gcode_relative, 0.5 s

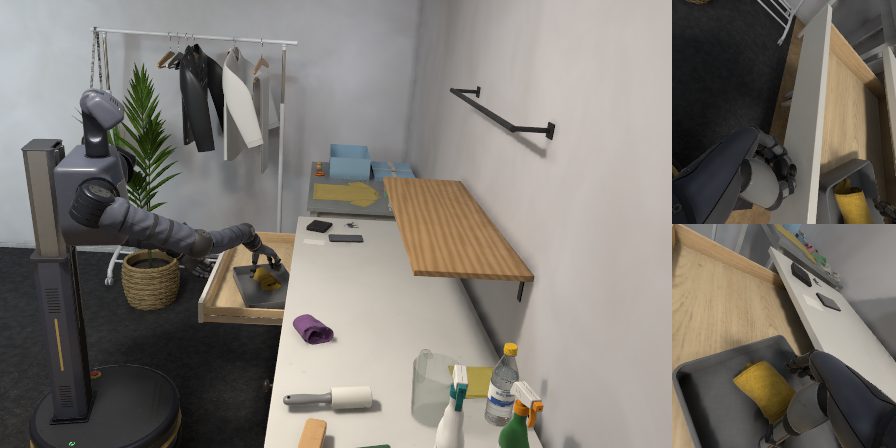R 593 144 66, 0 0 -100, 78 62 1, 96, tips 15 -9 124, 21 103 125, 4 103 126, -13 104 122, -27 101 104. L 401 264 29, 89 -36 -29, -7 -72 69, 17, tips 15 -31 123, 21 -62 124, 3 -64 124, -13 -62 122, -27 -63 110. Base. Camera 442 -1902 1042, 19 92 -35, 98 -18 6

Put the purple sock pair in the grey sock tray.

T1 G91 G1 X-6.3 Y-4.5 Z39.7 A2.2 B-3.2 C-0.1 S96.0
T2 G91 G1 X0.0 Y0.0 Z0.0 A0.0 B0.0 C0.0 S1.3
